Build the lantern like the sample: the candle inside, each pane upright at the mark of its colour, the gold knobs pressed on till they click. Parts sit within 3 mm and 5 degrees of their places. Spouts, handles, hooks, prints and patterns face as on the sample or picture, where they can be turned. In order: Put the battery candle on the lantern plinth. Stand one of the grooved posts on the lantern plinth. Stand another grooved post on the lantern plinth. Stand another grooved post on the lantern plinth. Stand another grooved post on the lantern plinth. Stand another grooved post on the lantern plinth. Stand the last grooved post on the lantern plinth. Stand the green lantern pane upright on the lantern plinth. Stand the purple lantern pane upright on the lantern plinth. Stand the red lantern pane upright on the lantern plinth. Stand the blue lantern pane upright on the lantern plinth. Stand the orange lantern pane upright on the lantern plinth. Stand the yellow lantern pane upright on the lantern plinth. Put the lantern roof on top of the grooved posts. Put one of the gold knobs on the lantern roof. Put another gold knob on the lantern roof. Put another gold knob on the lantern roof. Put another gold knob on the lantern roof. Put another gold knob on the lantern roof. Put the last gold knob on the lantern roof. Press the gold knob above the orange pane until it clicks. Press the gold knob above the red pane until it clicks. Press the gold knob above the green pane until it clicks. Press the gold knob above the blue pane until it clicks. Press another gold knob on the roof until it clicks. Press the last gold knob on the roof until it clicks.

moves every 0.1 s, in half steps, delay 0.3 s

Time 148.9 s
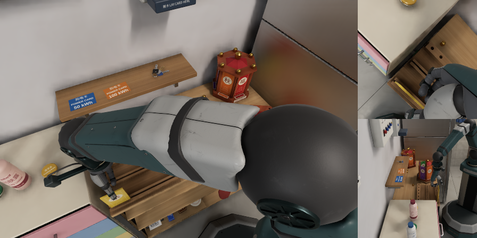C553 R453638289529580447462560570015t515541624i523570598m505572604e525538267

hold
R496514498
R493528496
R494540497
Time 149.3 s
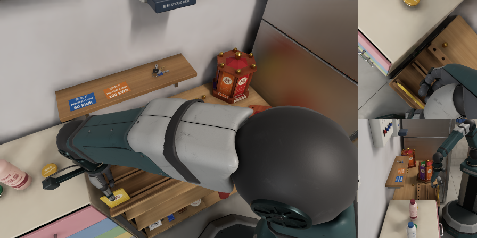C553 R453638289529580447462560570015t515541624i523570598m505572604e524538267

R499542499
R500538500
R500530500
R500518500
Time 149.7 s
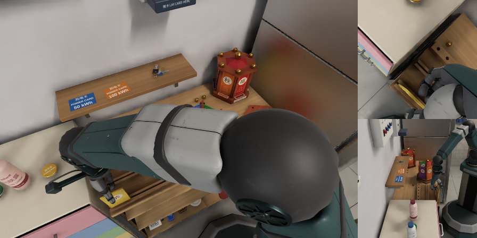C553 R452645289529580447462560570015t515541624i523570598m505572604e522540268

hold
hold
hold
Rt503512495
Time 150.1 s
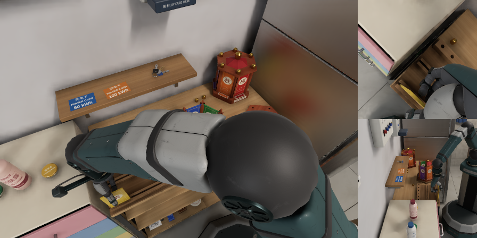C553 R452650289529580447462560570015t515541624i523570598m505572604e519542269

hold
Rt502512495
Rt502512494
Rt502511493
Rt503511493
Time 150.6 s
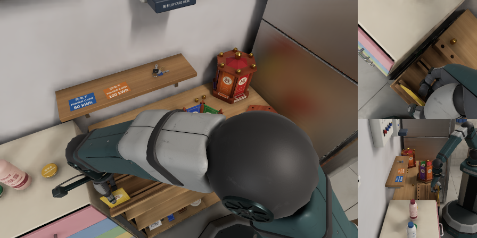C553 R452650289529580447462560570004t518551620i523570598m505572604e519542269

Rt503511492
hold
Ri500499500m500499500
hold
hold
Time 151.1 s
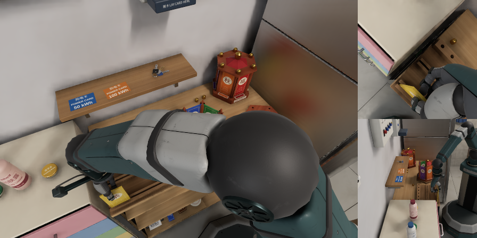C553 R452650289529580447462560570000t520560615i523570598m505573603e519542269

R500478500
R501458501
R505454506
R515462510500498500500
R533458524500494500500
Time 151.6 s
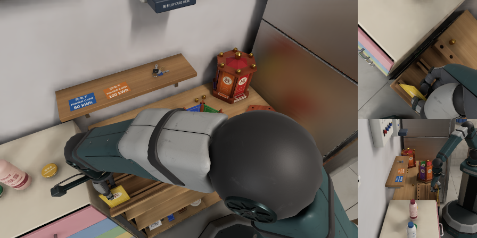C553 R452647289529580447462560570000t520561615i523571598m505573603e520541269

R551450537500490500500
R565440546500484500500
R571438549500478500500
R575436550500470500500
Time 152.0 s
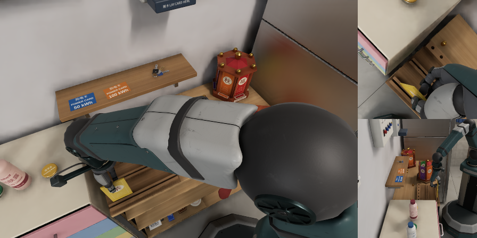C553 R457638292530580448460560569000t520561615i523571598m505573603e525538268

R576438552499464499500
R575440550499462499500
R574444549500462500500
R572448547500460500500
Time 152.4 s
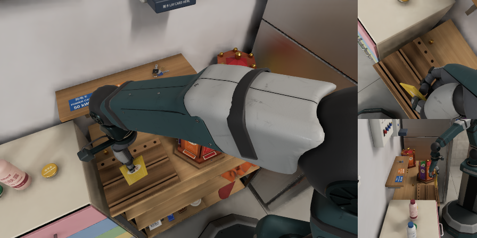C553 R472625303538580454448560561000t520561615i523571598m505573603e537532267

R571452546499460499500
R572456547499460499500
R576460549500460500500
R582462552500460500500
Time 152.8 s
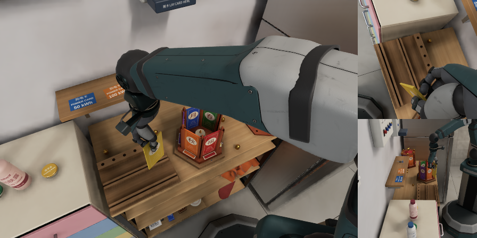C553 R488614313549580467433559545000t520561615i523571598m505573603e547529265

R585466555500462500500
R587474560499464499500
R590480563500468500500
R590486563500474500500
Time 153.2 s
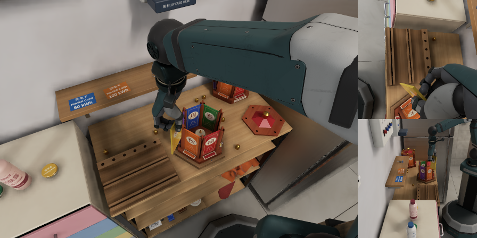C553 R505605324557580482424560525000t520561615i523571598m505573603e553527264

R590494563500478500500
R587502566500484500500
R582508563500490500500
R565512551
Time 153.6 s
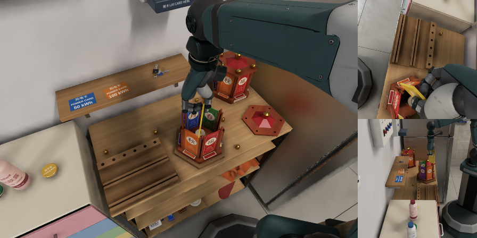C553 R524602337560580495420560508000t520561615i523571598m505573603e558526264

R546512537
R522508520
hold
R500502500
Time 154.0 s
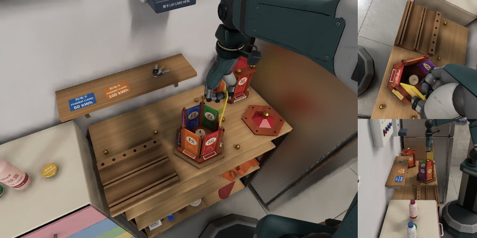C553 R539603349560580498420560503000t520561615i523571598m505573603e559527270

hold
hold
R500502500500498500500
R500506500500494500500
R500510500
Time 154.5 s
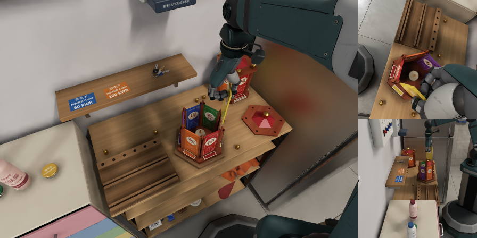C553 R541604351560580499420560503000t520561615i523571598m505573603e560528271

R500512500
R500512500
R500512500
R500510500
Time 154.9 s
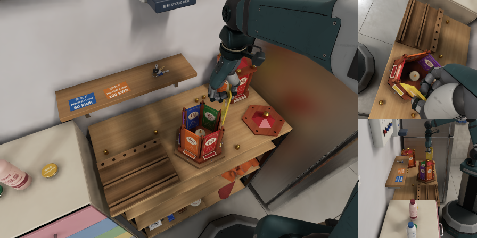C553 R541606351560580500420560501000t520561615i523571598m505573603e560528271

R500510500
R500512500
R500512500
R500512500
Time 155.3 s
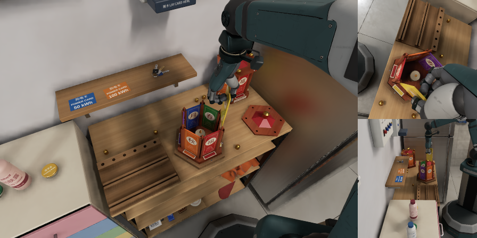C553 R541608351560580500420560501000t520561615i523571598m505573603e559528272

R500510500
R500512500
R500510500
R500506500
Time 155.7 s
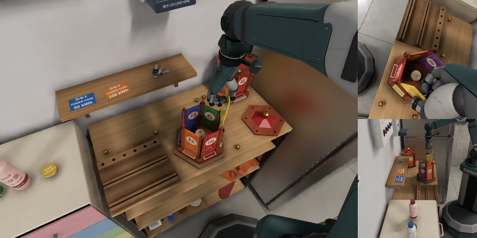C553 R541611351560580500420560501000t520561615i523571598m505573603e559528273

hold
hold
R500524500
R500550500
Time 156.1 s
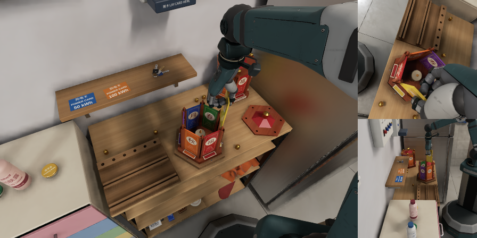C553 R541612351560580500420560501000t520561615i523571598m505573603e559528273

R499568499
R499574499
R499576499
R499576501
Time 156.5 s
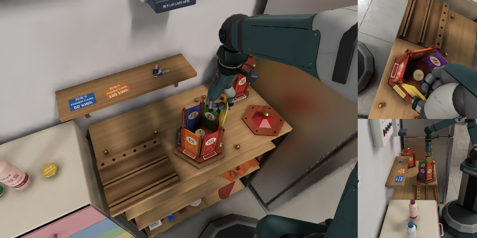C553 R541619351560580500420560501000t520561615i523571598m505573603e559529275

R500570500
R499562499
R499546499
R500532500
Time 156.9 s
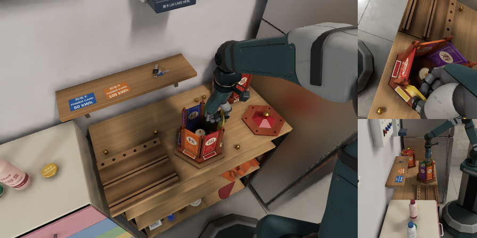C553 R541635351560580500420560501000t520561615i523571598m505573603e557531280

R500514500
R500504500
hold
hold
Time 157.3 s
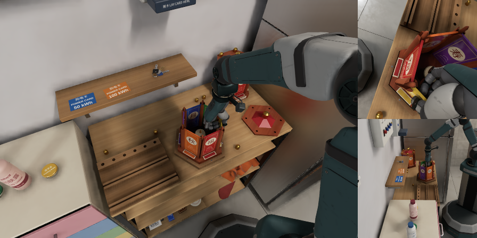C553 R541644351560580500420560501000t520561615i523571598m505573603e555533285

Rt498488506i500499500m500499500
Rt500489506m500499500
Rt502488506m500501500
Rt500489504i500501500m500501500
hold
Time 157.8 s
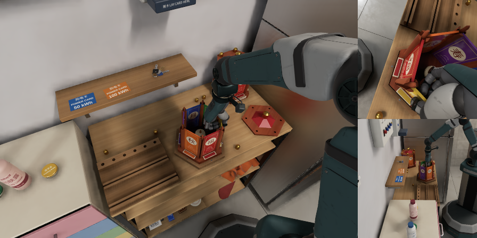C553 R541644351560580500420560501000t519556617i523570598m505573603e555534285

Rt498493502
Rt498493501
Rt498494501
Rt498494501
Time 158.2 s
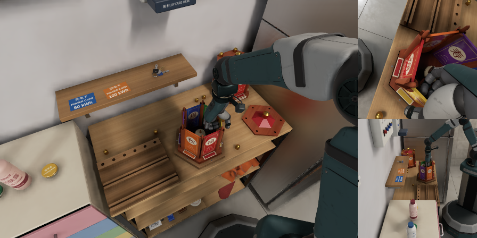C553 R541644351560580500420560501013t520544622i523571598m505573603e555534285

Rt498493501
Rt498494500
Rt499494500
Rt499493500
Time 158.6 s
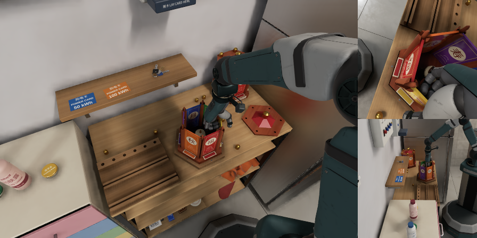C553 R541644351560580500420560501021t517536624i523571598m505573603e555534285

R497498500t499494501
R494494500500498500500
R494476500
R500454500500500500500t500499500
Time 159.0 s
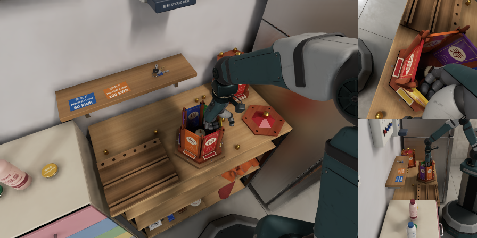C553 R541644351560580500420560501029t516528624i523571598m505573603e555534285

R508442500500506500500
R517440500500514500500
R532444505500528500500
R549454508500538500500
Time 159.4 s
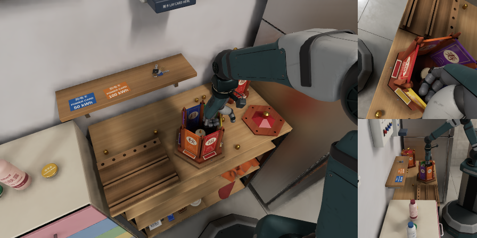C553 R540637351560580500420560501032t515525625i523571598m505573603e556532283

R562470513501544501500
R565488519501546501500
R564504524501550501500
R564514530501554501500
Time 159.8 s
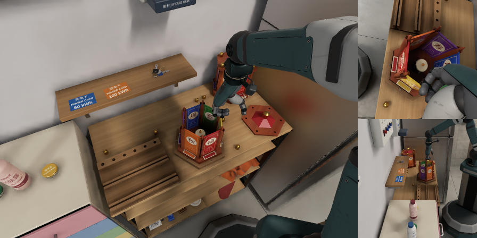C553 R548627352559580488422560518032t515525625i523571598m505573603e559530278

R566524534504558502500
R564532536504558502500
R560538537504558502500
R557542540504558502500
